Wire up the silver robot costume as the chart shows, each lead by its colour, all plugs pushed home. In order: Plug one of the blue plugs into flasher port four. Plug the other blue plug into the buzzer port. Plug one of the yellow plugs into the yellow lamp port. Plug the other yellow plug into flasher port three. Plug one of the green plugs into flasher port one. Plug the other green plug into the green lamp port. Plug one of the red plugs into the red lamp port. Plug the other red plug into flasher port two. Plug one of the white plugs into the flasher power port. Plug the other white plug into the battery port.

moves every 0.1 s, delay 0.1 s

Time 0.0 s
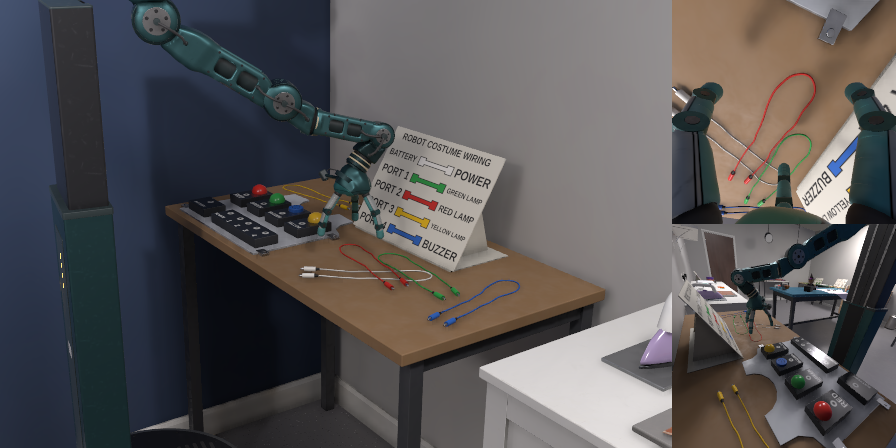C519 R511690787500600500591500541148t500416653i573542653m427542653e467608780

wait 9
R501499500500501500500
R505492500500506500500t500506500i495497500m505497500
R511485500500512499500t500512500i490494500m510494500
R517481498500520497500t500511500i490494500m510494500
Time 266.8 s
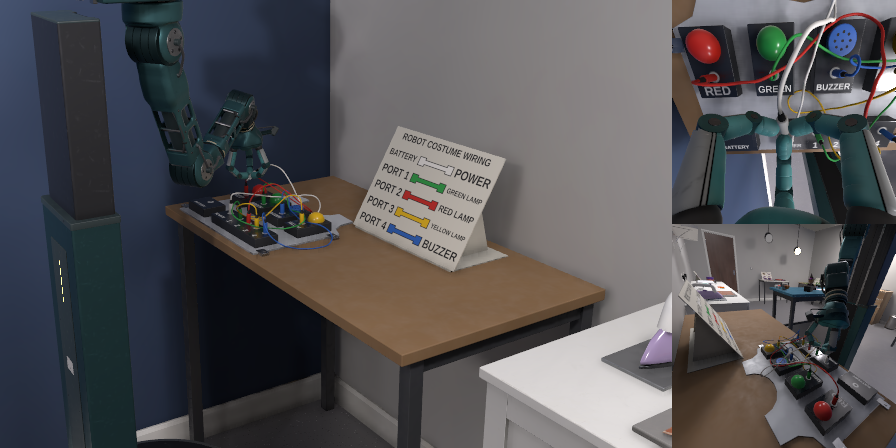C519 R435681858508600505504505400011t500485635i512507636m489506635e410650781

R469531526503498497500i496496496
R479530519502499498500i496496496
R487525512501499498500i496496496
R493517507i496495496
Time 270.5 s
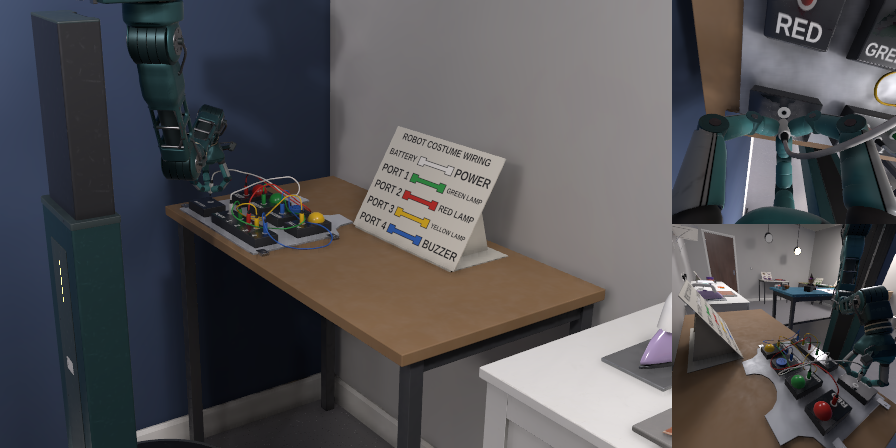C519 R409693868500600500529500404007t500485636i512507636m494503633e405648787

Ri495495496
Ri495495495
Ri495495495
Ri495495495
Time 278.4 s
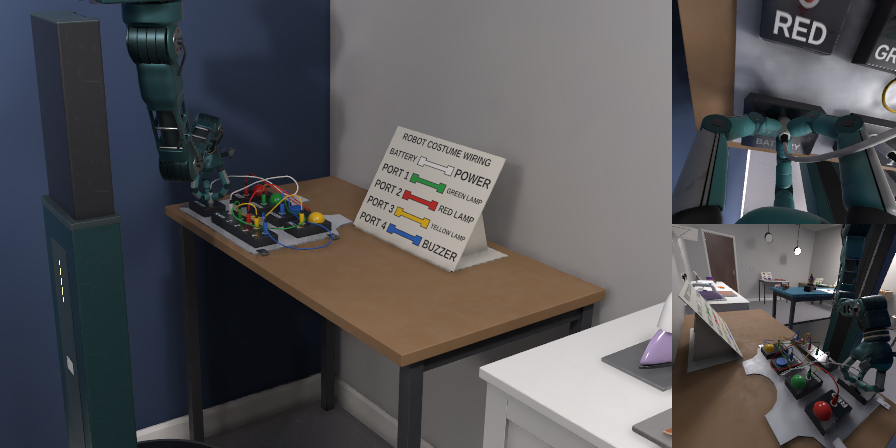C519 R410699868504600501529500404007t500488636i511506636m491505636e404649786

R500501500t500509494i488493491m510494491
R500500500t500498499i500500498m498501499
Rt500495500i504503500m493504500
Rt500494501i505503501m492505501
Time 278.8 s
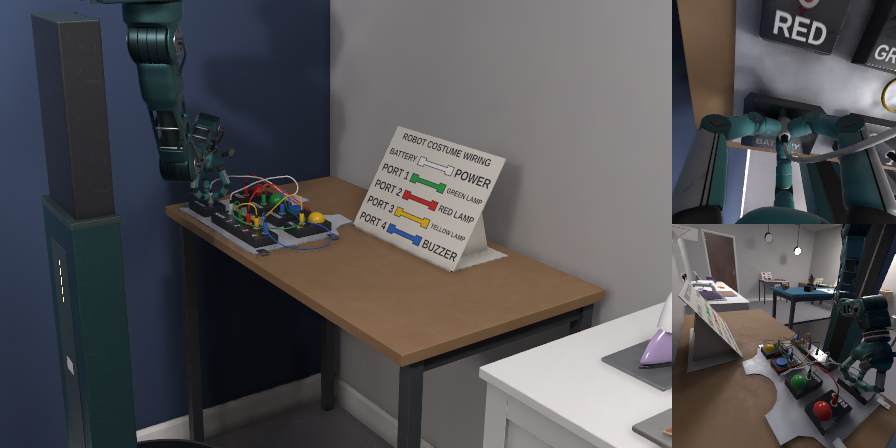C519 R410699868504600501529499404009t500486636i512507636m491505635e404649786

R500500500t500495501i505503501
Rt500498501i502501501m498501501
Rt500501500
Rt500501500i499499500
hold
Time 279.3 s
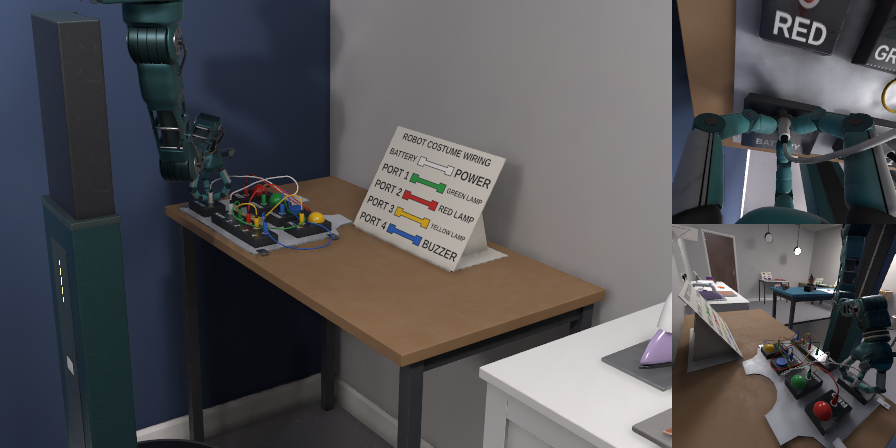C519 R410699868504600501529500404020t500482637i516509637m484509637e404649786

hold
R500495500t500497500i502501500m498501500
R500490500
R500480500t500498500
R500471500
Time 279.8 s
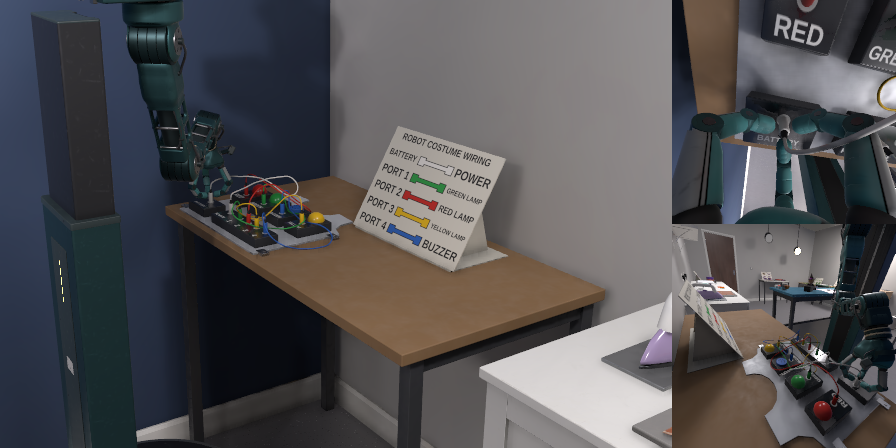C519 R410696868504600501529500404023t500480637i517510637m483510637e404649786

R500462500
R500456499t500498500i502501500m498501500
R500449497t500492500i508504500m493504500
R500445495t500488502i512507502m489507502
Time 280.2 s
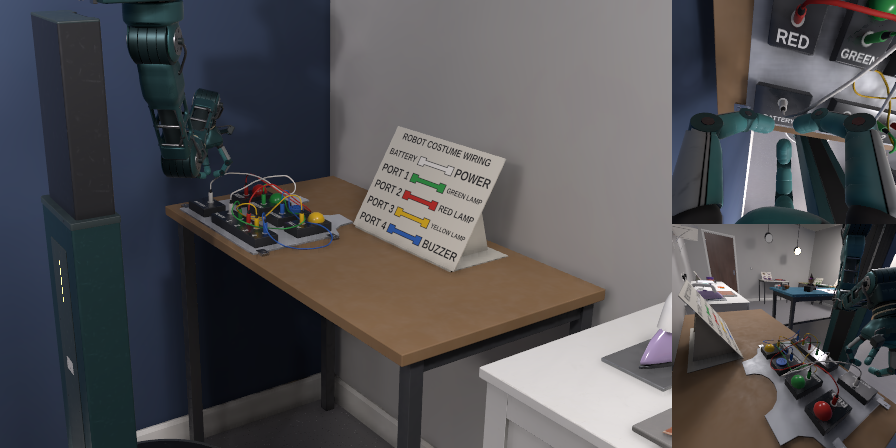C519 R410676868504600501529500404029t500477637i520511637m480511637e405647791

R499444491t500487506i514508508m486508508
R499448486t500489508
R499462482
R499478480
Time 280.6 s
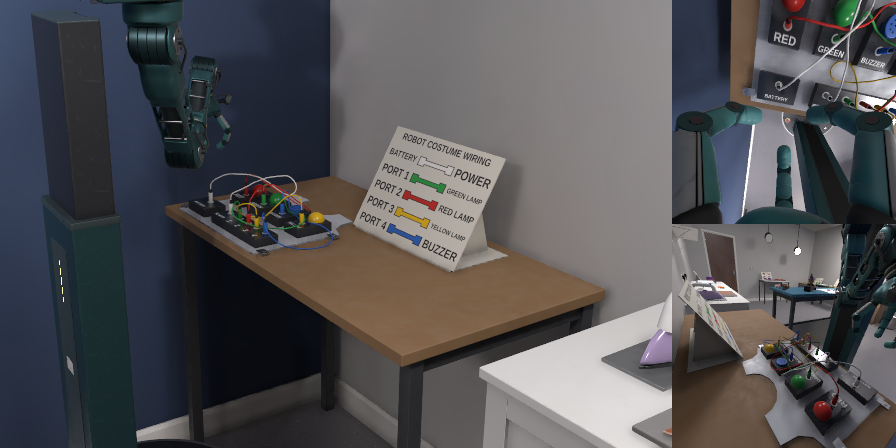C519 R409655862504600502529500404060t500462645i533519644m467519644e406643797

R499491485t500498502
R499497492t500500499
Rt500500499
hold
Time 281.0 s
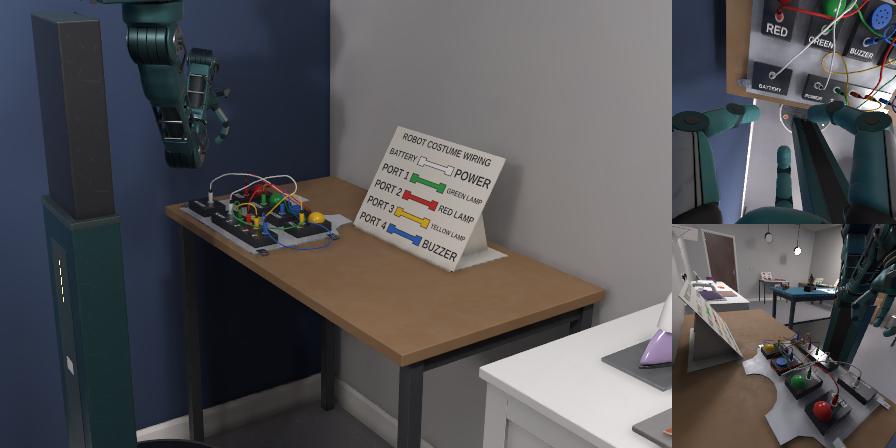C519 R409653858504600501529500404061t500461645i534519645m467519645e406644796

hold
hold
hold
hold
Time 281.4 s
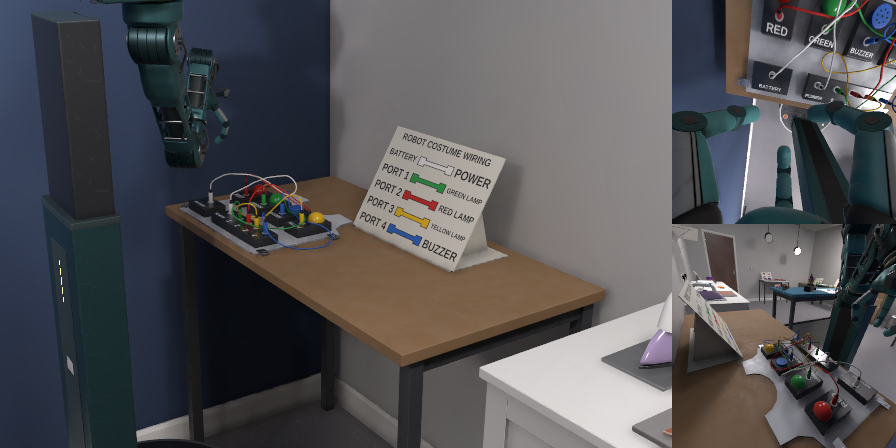C519 R409653858504600501529499404061t500461645i534519645m467519645e406644796

hold
hold
hold
hold
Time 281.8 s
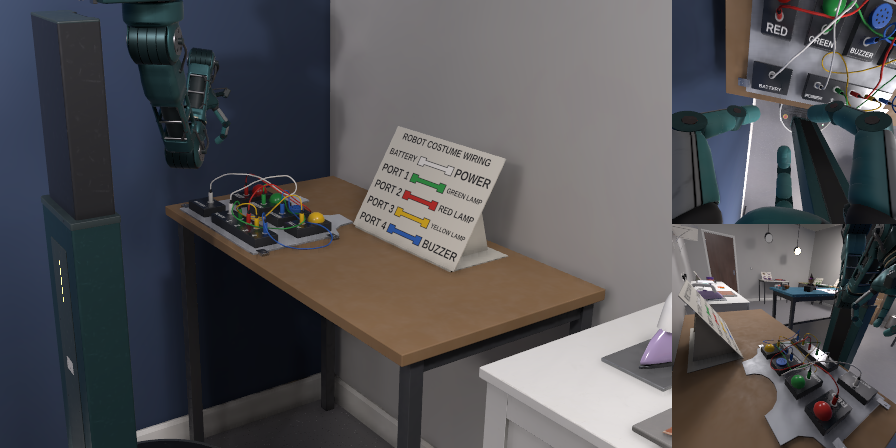C519 R409653858504600501529499404061t500461645i534519645m467519645e406644796

hold
hold
hold
hold
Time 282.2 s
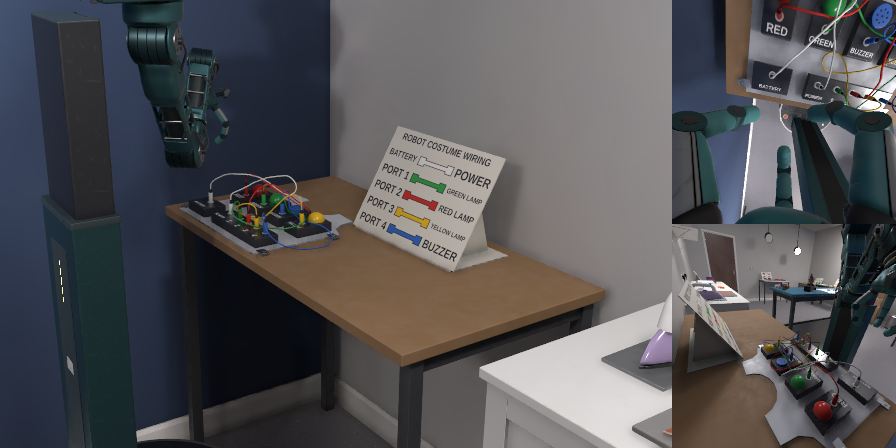C519 R409653858504600501529499404061t500461645i534519645m467519645e406644796

done
